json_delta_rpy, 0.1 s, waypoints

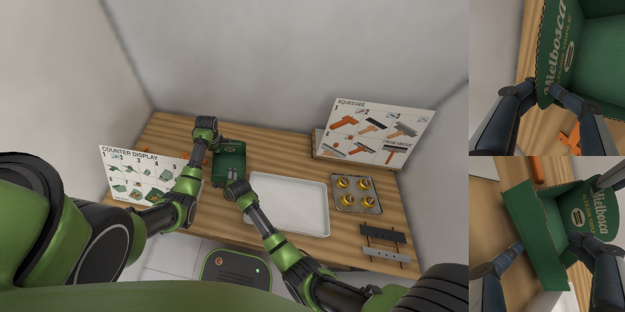R 496 128 64, 77 29 -57, 63 -16 76, 67, tips 0 -44 145, 12 40 146, -12 40 147. L 655 210 124, 61 -4 -79, -79 -16 -59, 0, tips 0 12 143, 12 -5 145, -12 -4 145. Base. Head 12 58. Camera 101 15 922, 52 11 -85, 21 -98 0

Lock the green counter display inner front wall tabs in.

{"right": {"position": {"x": 10.5, "y": 2.1, "z": -0.7}, "rotation": {"roll": 0.8, "pitch": -5.3, "yaw": -1.8}, "grip": 0.44, "thumb": {"thumb_x": 0.0, "thumb_y": 7.6, "thumb_z": 0.1}, "index": {"index_x": 0.0, "index_y": -4.9, "index_z": 0.0}, "middle": {"middle_x": 0.0, "middle_y": -4.9, "middle_z": 0.0}}, "left": {"position": {"x": -0.1, "y": -0.5, "z": -1.6}, "rotation": {"roll": 0.1, "pitch": -0.1, "yaw": -0.1}, "thumb": {"thumb_x": 0.0, "thumb_y": -14.0, "thumb_z": -5.5}, "index": {"index_x": 0.0, "index_y": 18.9, "index_z": -10.3}, "middle": {"middle_x": 0.0, "middle_y": 17.7, "middle_z": -10.0}}, "head": {"pan": -0.6, "tilt": 0.0}}
